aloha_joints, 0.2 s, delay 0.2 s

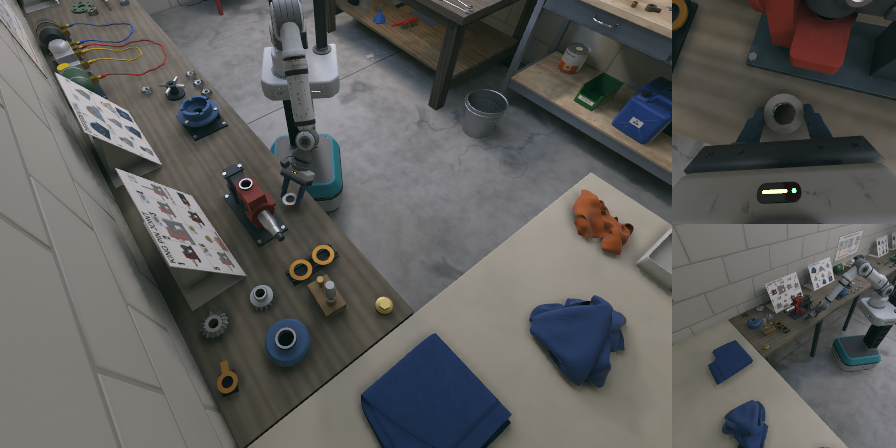R joints -8 51 94 -73 26 110, 735 6 35, 47 -35 -81, -60 -80 0, 55. Torso joints 503. Base. Camera 1526 152 1059, -55 1 -84, 5 100 -2
[-0.146, 0.883, 1.647, -1.268, 0.451, 1.926, 0.50, 0.503, 0.000, 0.000, 0.000]

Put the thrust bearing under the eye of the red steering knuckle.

[-0.152, 0.813, 1.573, -0.972, 0.676, 1.827, 0.40, 0.503, 0.000, 0.000, 0.000]
